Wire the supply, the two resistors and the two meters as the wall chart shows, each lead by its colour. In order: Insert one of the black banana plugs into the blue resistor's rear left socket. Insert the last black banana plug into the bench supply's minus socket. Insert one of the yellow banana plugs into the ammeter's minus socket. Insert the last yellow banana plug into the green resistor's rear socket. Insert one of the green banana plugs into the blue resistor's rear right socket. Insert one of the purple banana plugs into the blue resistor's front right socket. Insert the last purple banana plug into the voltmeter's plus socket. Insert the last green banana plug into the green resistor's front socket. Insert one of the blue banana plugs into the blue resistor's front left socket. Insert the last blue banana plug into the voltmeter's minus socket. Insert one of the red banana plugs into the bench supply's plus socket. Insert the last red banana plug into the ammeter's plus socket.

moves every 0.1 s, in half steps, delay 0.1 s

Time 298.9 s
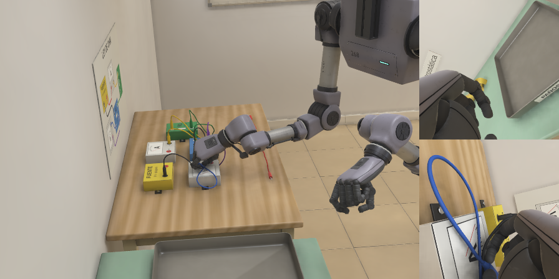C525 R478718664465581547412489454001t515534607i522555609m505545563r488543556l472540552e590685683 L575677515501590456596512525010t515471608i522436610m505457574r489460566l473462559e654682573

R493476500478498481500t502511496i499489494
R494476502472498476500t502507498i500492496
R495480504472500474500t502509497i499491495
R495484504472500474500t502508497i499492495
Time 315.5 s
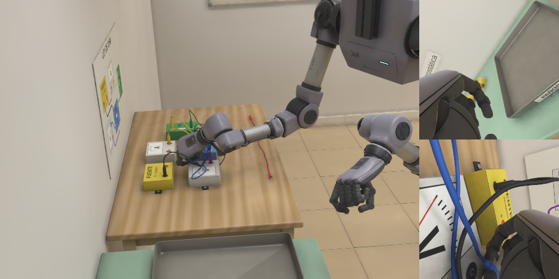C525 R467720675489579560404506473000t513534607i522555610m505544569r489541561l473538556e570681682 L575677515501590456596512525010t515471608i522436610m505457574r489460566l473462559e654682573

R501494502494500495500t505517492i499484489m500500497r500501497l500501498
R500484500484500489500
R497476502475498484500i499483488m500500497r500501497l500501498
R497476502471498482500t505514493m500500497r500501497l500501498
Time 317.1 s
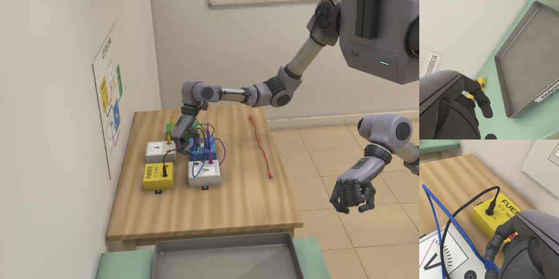C525 R471709671533593486414524455000t513537607i521554610m505545562r488543555l472541551e552671712 L575677515501590456596512525010t515471608i522436610m505457574r489460566l473462559e654682573

R506496498466498478500t506513494i499485490
R504498499467498480500t506514493i499484489
R504502499467498480500t506515493
R506504498467498480500i499484488
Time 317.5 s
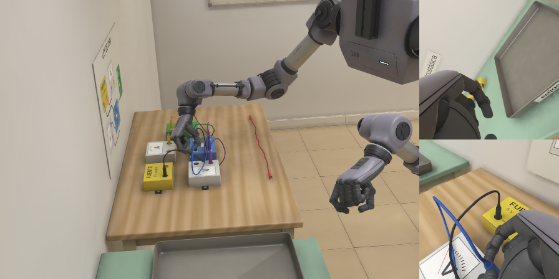C525 R473708670547581466419525448000t513536607i521554610m505545562r488543555l472541551e549666720 L575677515501590456596512525010t515471608i522436610m505457574r489460566l473462559e654682573

R507504500465498481500t505511495i499487491
R507506500468500482500t505509496i499489492
R506506498472500484500t504506498i499491495
R506506498477498487500
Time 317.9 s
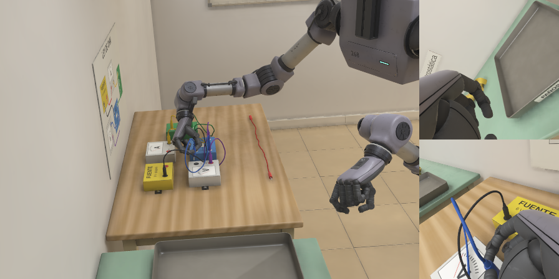C525 R475709669558564449423523441000t514536608i521554610m505545562r488543555l472541551e545663722 L575677515501590456596512525010t515471608i522436610m505457574r489460566l473462559e654682573

R503504498
R502502499498500497500
hold
hold
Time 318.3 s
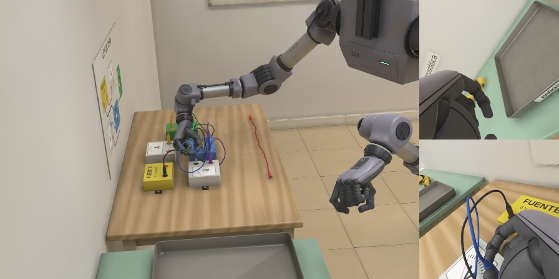C525 R476709668561557445424522439000t514535608i521554610m505545562r488543555l472541551e543662721 L575677515501590456596512525010t515471608i522436610m505457574r489460566l473462559e654682573

R500502500500500500500
R500504500
R500506500
R500508500
hold
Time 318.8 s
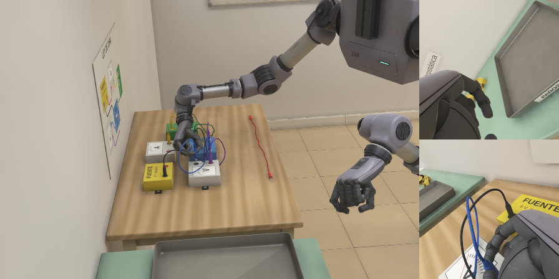C525 R476710668561557445424522439000t514535608i521554610m505545562r488543555l472541551e543662720 L575677515501590456596512525010t515471608i522436610m505457574r489460566l473462559e654682573

hold
hold
R500502500
R499504498
R499506498
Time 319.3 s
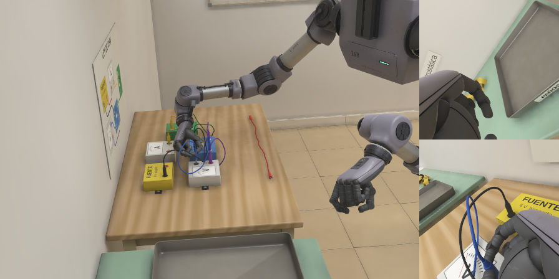C525 R476711668561557445424522439000t514535608i521554610m505545562r488543555l472541551e543662720 L575677515501590456596512525010t515471608i522436610m505457574r489460566l473462559e654682573

R500506500
hold
R502502499
hold
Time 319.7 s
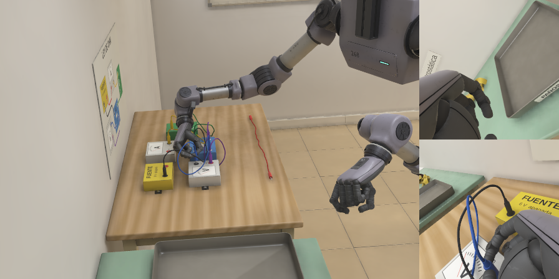C525 R476712668561557445424522439000t514535608i521554610m505545562r488543555l472541551e543662719 L575677515501590456596512525010t515471608i522436610m505457574r489460566l473462559e654682573

hold
hold
hold
R500506500
R500510500
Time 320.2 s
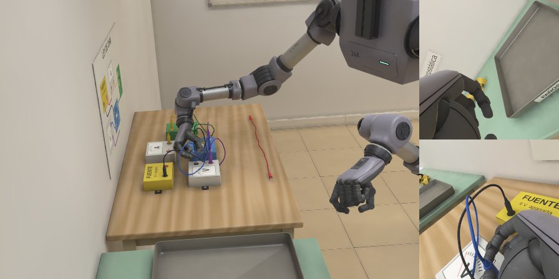C525 R476712668561557445424522439000t514535608i521554610m505545562r488543555l472541551e543662719 L575677515501590456596512525010t515471608i522436610m505457574r489460566l473462559e654682573

R500510500
R501510502t502509496i499490493
R503510500t502511495i499488492
R503510500t502513494i499487491
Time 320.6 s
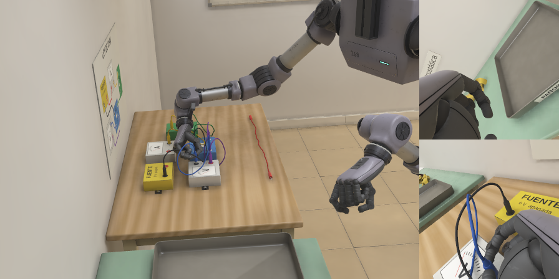C525 R475713668561557445424522439000t515535608i521554610m505545562r488543555l472541551e542662718 L575677515501590456596512525010t515471608i522436610m505457574r489460566l473462559e654682573

Rt503515494i499486491
Rt503516493i499485490
Rt504517492i499485489
hold
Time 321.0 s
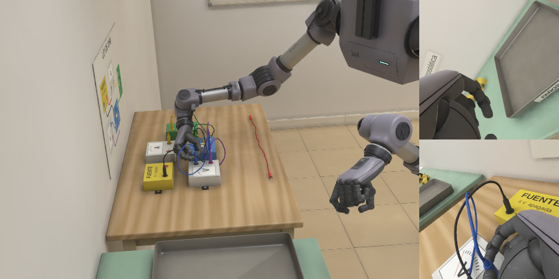C525 R475714668561557445424522439000t514535608i521554609m505545562r488543555l472541551e542662718 L575677515501590456596512525010t515471608i522436610m505457574r489460566l473462559e654682573

hold
R503504500
R503506500
hold
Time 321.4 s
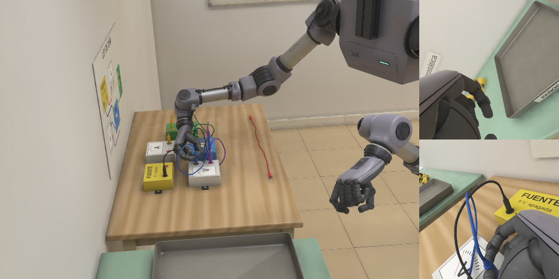C525 R475714668561557445424522439000t514535608i521554609m505545562r488543555l472541551e542662718 L575677515501590456596512525010t515471608i522436610m505457574r489460566l473462559e654682573

R501506502
hold
R503506500
hold
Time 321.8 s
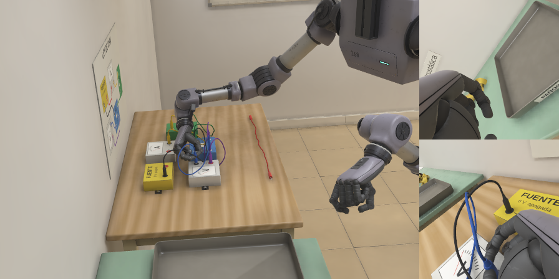C525 R475714668561557445424522439000t515535608i521554609m505545562r488543555l472541551e542662717 L575677515501590456596512525010t515471608i522436610m505457574r489460566l473462559e654682573

hold
R501502502t502509496i500492495
R501498502t499500500i500499500
Rt500499500i500501500
hold
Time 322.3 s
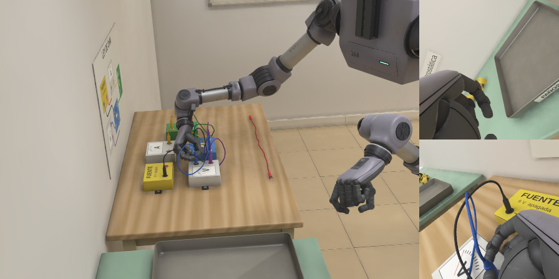C525 R475714668561557445424522439001t514534608i522555610m505545562r488543555l472541551e542662718 L575677515501590456596512525010t515471608i522436610m505457574r489460566l473462559e654682573

R500500500t501499499i500500499
R500494500t501499500i500501500
R500488500503494508500t501495500i501505499m500500501r500500501
R500486500509486515500t501494500i501508499m500499505r500498505l500498504
R502486499513484520500t501497501i501506500m500498507r500497506l500499504
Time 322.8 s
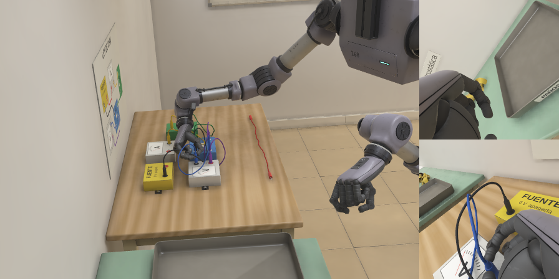C525 R476713668561559447425521438005t515531608i522557610m505545563r488543555l472541551e542662718 L575677515501590456596512525010t515471608i522436610m505457574r489460566l473462559e654682573

R500484497514482522500t501503501i500498501m500499510r500498509l501498508
R502484499513482520500t500505501
R500484497512484519500t500506500i500495500
R502492499507490512500t500505500i500495500
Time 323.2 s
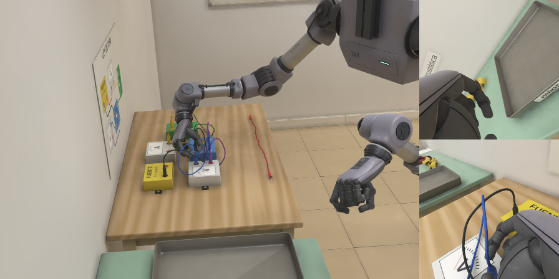C525 R475710669557572461430517430005t516531609i522560610m505543573r489540565l473538559e544663719 L575677515501590456596512525010t515471608i522436610m505457574r489460566l473462559e654682573

Ri499495500
R501504502t500503500i500495500
R500504500t500503500i500495500
R500504500t500504500
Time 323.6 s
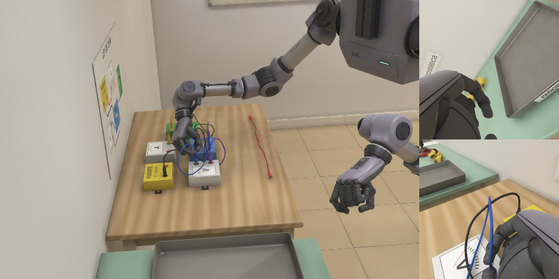C525 R476709669554576465433515428000t516536609i521554610m505543574r489540566l473538560e544663719 L575677515501590456596512525010t515471608i522436610m505457574r489460566l473462559e654682573

R500504500t500504500i500495499
R500508500t500505499i500495498
R502512499t500503498
R504516499t501511494i499490493m500500498r500500498l500500498
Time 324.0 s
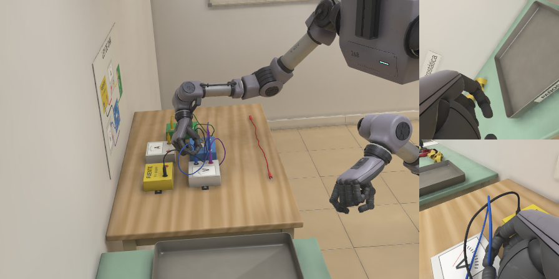C525 R475710669554576465433515428000t516538609i521550610m505543574r489540566l473538560e544663718 L575677515501590456596512525010t515471608i522436610m505457574r489460566l473462559e654682573

R508520501t502518490i499484488m500500497r500500497
R510522503t502518490i499484486m500500497r500500497l500500497
R511526501i499484488m500500497r500500497
R516532501t502518491i499485489m500500497r500500497l500500498
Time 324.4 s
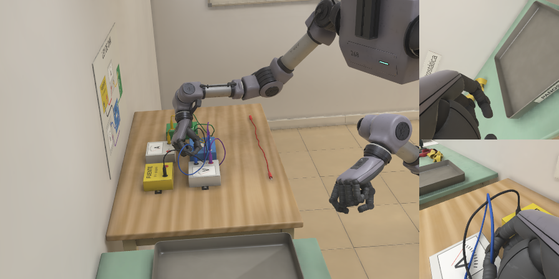C525 R475711669554577465433515428000t517540606i521548607m505543571r489540563l473538558e544663718 L575677515501590456596512525010t515471608i522436610m505457574r489460566l473462559e654682573

R517536499m500500497r500500497l500500498
Rm500500497r500500497l500500498
R514528499m500500497r500501497l500500498
Rm500500497l500501498
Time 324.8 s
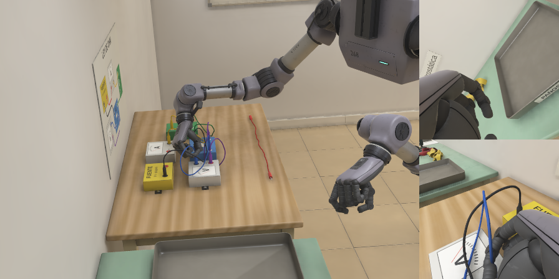C525 R476713669553577465432514428000t517540605i521548607m505544568r489540559l473538555e545664718 L574677515501590456596512525010t515471608i522436610m505457574r489460566l473462559e654682573

Rm500500497r500501498l500501498
Rm500501498r500501498l500501498
R511522501t502517492r500501499
R506512501t500511496i499492494m500500502r500500502l500500501
R499502498t499499501i501506500m500500506r500499505l500499505
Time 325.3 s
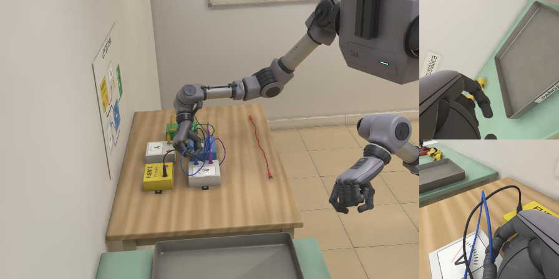C525 R476712669554577466433514428000t517540605i521548607m505544564r488542556l473539552e545664718 L574677515501590456596512525010t515471608i522436610m505457574r489460566l473462559e654682573

R497498500t498490503i501515503m500500506r500499507l501498506
R494496502t499487504i502516503m500500506r500499506l500499505
R483482511t499487504i501513502m500500505r500499505l500500503
R472466516503502498500t500495501i501504500
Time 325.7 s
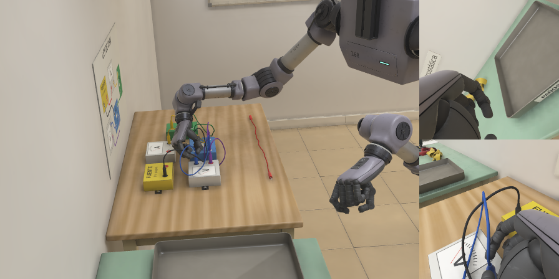C525 R475712669554576465433515428008t516530609i522563610m505544571r489540564l473537558e544664718 L575677515501590456596512525010t515471608i522436610m505457574r489460566l473462559e654683573

R470450520518510497500t500500499m500500502
R480444523532520496500i500498500
R497452535542526495500
R512468549545528496500
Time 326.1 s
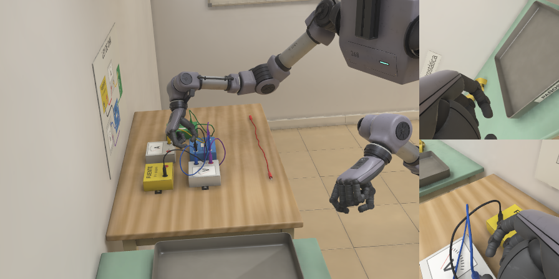C525 R470701674553580472426528438011t516528608i522565610m505544574r489540566l473538559e541660719 L575677515501590456596512525010t515471608i522436610m505457574r489460566l473462559e654682573

R522482559547528499500
R528490559547526502500
R533494563546524505500
R533498566545524509500
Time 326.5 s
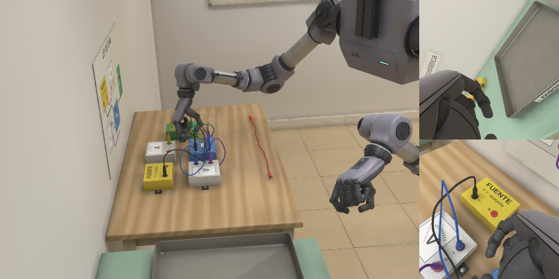C525 R475698687549587491416543467011t516528608i522564610m505544574r489540566l473538559e546662725 L575677515501590456596512525010t515471608i522436610m505457574r489460566l473462559e654682573

R535500572547522515500
R537500575549520518500
R539498576547516522500
R542500581545512526500
